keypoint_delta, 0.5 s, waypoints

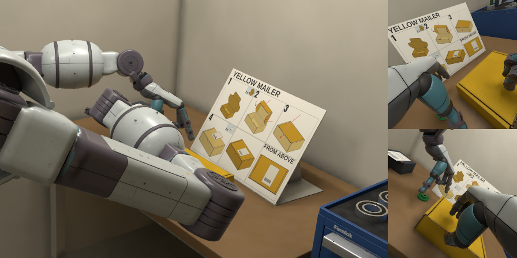R -52 755 1641, 25 95 19, 63 -31 71, 49, tips 22 23 153, 30 93 155, 6 93 154. L -21 772 1808, 8 95 -30, -97 1 -23, 86, tips 21 14 152, 21 -129 153, 8 -54 98. Base. Camera 873, 3 38 92, 100 -7 0

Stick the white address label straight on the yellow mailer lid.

R543471483509498496480505507t500500500i500500500m500500500 L465507520568517531519485539t500484501i500514502m500500495 B500500500
